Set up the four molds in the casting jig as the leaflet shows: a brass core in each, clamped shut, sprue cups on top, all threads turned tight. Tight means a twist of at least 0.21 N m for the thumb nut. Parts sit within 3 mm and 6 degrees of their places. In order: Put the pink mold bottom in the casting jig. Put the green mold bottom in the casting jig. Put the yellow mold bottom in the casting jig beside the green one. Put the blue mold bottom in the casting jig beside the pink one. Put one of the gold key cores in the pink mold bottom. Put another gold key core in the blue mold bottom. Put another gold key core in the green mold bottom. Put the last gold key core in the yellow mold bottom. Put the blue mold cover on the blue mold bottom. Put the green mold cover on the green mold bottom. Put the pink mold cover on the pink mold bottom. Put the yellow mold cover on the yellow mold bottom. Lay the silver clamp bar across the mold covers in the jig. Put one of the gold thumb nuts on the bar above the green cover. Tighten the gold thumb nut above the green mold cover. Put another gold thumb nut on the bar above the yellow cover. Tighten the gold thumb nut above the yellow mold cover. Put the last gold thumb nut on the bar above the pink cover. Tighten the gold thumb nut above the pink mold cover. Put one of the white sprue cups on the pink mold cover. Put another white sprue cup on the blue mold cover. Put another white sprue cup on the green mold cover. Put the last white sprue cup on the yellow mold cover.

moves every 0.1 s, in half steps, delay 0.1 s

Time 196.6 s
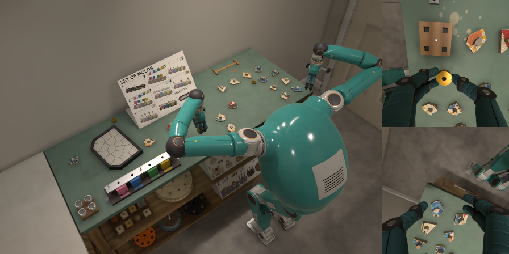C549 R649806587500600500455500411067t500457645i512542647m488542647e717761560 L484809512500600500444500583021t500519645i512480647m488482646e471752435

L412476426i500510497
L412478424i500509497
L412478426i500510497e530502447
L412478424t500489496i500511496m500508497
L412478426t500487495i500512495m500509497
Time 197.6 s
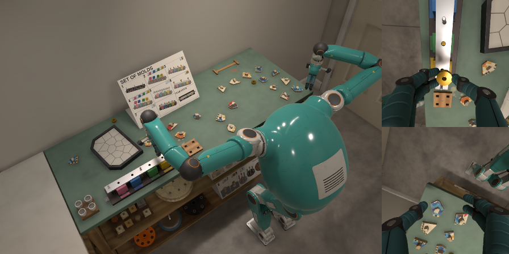C549 R649806587500600500455500411067t500457645i512542647m488542647e717761560 L434797470501600500444500583020t500519645i512481646m488482646e483752415

L430502443
L451520461
L474534481
L491540496
L500526500t500489496i500511496m500507498
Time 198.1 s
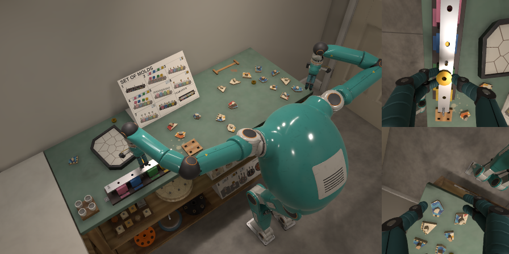C549 R649806587500600500455500411067t500457645i512542647m488542647e717761560 L420801458500600500444500583020t500519645i512481646m488482646e481751416

Lt500491497i500509497m500505499
L500500500
hold
Lm500506498
L496502501
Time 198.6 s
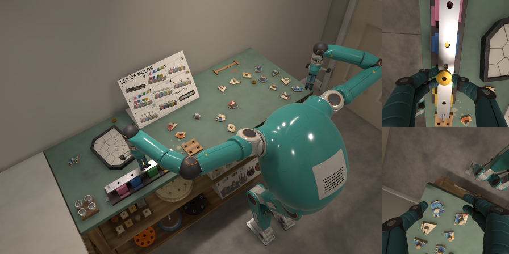C549 R649806587500600500455500411067t500457645i512542647m488542647e717761560 L420803458500600500444500583021t500519645i512481646m488482646e482751416

L492504500498500498500
L491504498
L491504496498500498500
L491502496
L491504498498500498500
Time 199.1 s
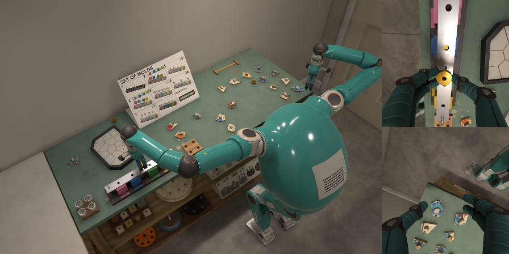C549 R649806587500600500455500411067t500457645i512542647m488542647e717761560 L418804457501600498444502583020t500519645i512481646m488482646e480752418

L496506499
L498510500
L500510500
L500510500
L500510500
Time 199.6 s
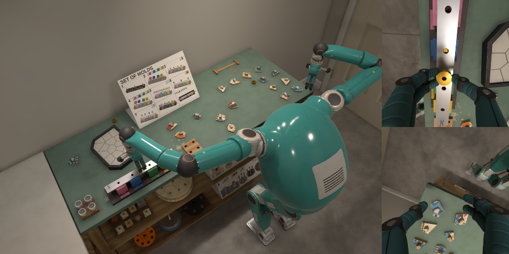C549 R649806587500600500455500411067t500457645i512542647m488542647e717761560 L417806457502600498444503583020t500519645i512481646m488482646e479752419

L500510500
L500510500
L500510500
L500510500
L500510500
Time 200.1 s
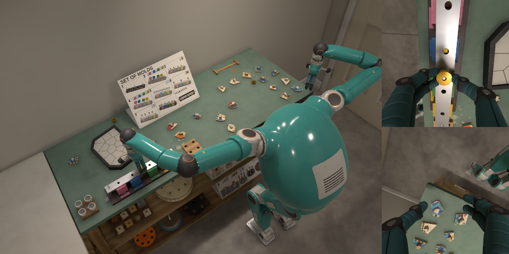C549 R649806587500600500455500411067t500457645i512542647m488542647e717761560 L417809457502600497444503583021t500519645i512481646m488482646e480752419

Li500510497
L500500500t500488496i500512496m500508497
Lt500487495
hold
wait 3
L500502498500530500500t500489496m500507498
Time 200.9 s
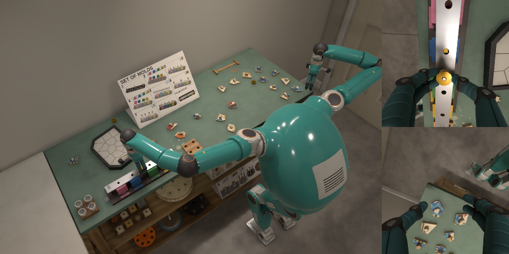C549 R649806587500600500455500411067t500457645i512542647m488542647e717761560 L417809457502600498444503583020t500519645i512481646m488482646e480752419

L502502500500562500500t500492498i500510497m500505499
L502502500500584500500t500491497
L502502500500600500500t500489496i500511496m500507498
L502502498500608500500t500487495i500512495m500508497
L502502498500610500500i500513495m500509497e504506491
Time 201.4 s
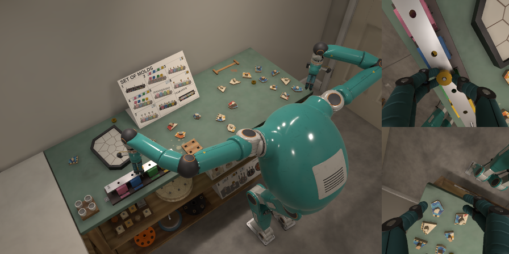C549 R649806587500600500455500411067t500457645i512542647m488542647e717761560 L417809457500600497512503599020t500519645i512481646m488482646e480751418

L502502498500610502500
L502502498500608500500
L502502498500604500500
L500502498500600500500e503506493
L499502496500590500500
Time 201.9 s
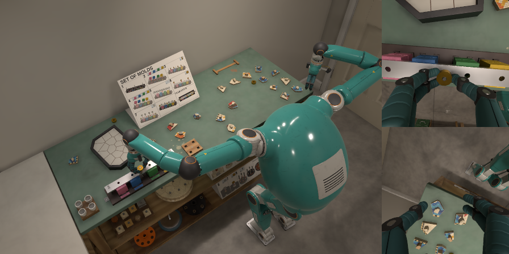C549 R649806587500600500455500411067t500457645i512542647m488542647e717761560 L417810456497600499591503542020t500519645i512481646m488483646e482752416

L499502496500574500500
L500502498500544500500
hold
hold
hold
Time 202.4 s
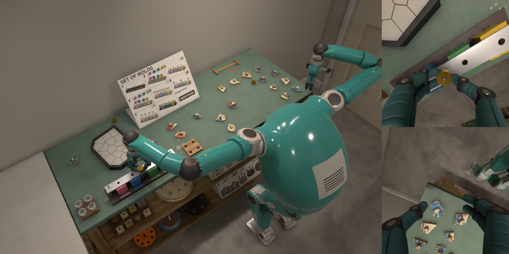C549 R649806587500600500455500411067t500457645i512542647m488542647e717761560 L417810456498600500600502498021t500519645i512480646m488482646e482752415

Lt500493498i500506498m500504499
Lt500501500i500501500m500501500
Lt500502500i500499500m500499500
Lt500503500i500497500m500497500
Lt500503500i500496500m500496500
Lt500508500i500492500m500491500
Lt500510500i500491500m500490500
hold
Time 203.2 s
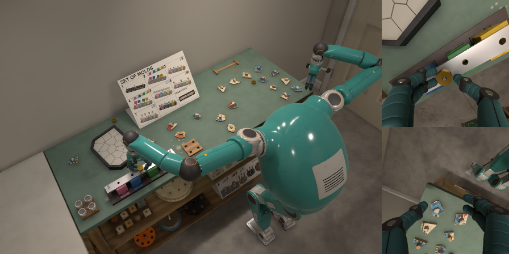C549 R649806587500600500455500411067t500457645i512542647m488542647e717761560 L417810456498600500600502498037t500528646i512473646m488474646e482752415

Lm500495500
hold
hold
hold
L488498502500500498500
L476496501499498496500
